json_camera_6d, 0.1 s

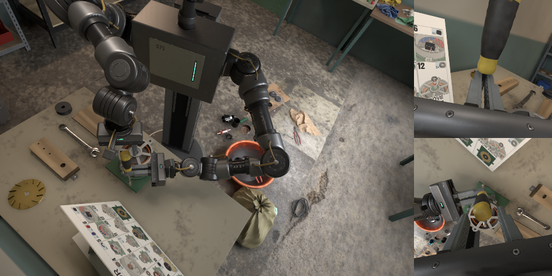R -247 41 715, -18 55 82, -97 3 -24, 46. L -266 113 819, -97 3 -25, -16 -83 53, 6. Base. Camera 973, 18 -55 -81
{"right": {"position": [-0.247, 0.041, 0.715], "rotation": [0.159, 0.836, -0.526, -0.970, 0.033, -0.240], "gripper": 0.046}, "left": {"position": [-0.266, 0.113, 0.819], "rotation": [0.189, -0.554, -0.811, -0.159, -0.832, 0.532], "gripper": 0.006}, "base": [0.000, 0.000, 0.000]}

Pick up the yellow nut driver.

{"right": {"position": [-0.249, 0.049, 0.726], "rotation": [0.158, 0.835, -0.527, -0.970, 0.032, -0.240], "gripper": 0.046}, "left": {"position": [-0.266, 0.113, 0.818], "rotation": [0.190, -0.554, -0.810, -0.159, -0.832, 0.532], "gripper": 0.000}, "base": [0.000, 0.000, 0.000]}
